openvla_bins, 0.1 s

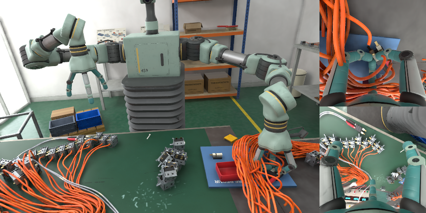R -278 -53 787, 7 90 44, 99 -1 -13, 142, tips 0 -82 147, 71 41 147, -71 41 147. L 367 204 654, 14 93 34, 55 21 -81, 8, tips 0 16 131, 8 -5 131, -9 -6 132. Base. Camera 510, -7 -90 -44

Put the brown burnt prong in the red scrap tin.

128 128 128 128 128 128 255 128 128 128 128 128 128 128 128 128 128 124 126 128 128 128 0 128 127 128 128 128 128 129 128 128 128 128 128
